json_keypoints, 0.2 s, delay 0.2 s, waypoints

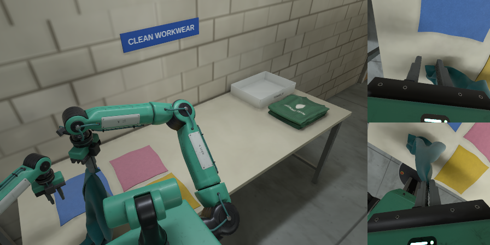R 419 62 409, -1 2 -100, 70 -72 -2, 5. L 570 231 198, -1 0 -100, 0 -100 0, 31. Base. Camera -287 86 1025, 70 -42 -58, -54 -84 -5
{"right": {"points": [420.5, 60.1, 529.0, 410.8, 71.0, 409.3, 427.9, 53.4, 408.8]}, "left": {"points": [570.5, 230.9, 318.3, 569.7, 205.8, 198.3, 569.7, 256.3, 198.3]}, "base": [0.0, 0.0, 0.000]}

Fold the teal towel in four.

{"right": {"points": [420.1, 59.7, 533.4, 412.0, 70.4, 413.6, 426.9, 54.9, 413.2]}, "left": {"points": [570.7, 230.8, 318.7, 569.9, 205.7, 198.7, 569.9, 256.2, 198.7]}, "base": [-0.1, 0.4, 0.000]}
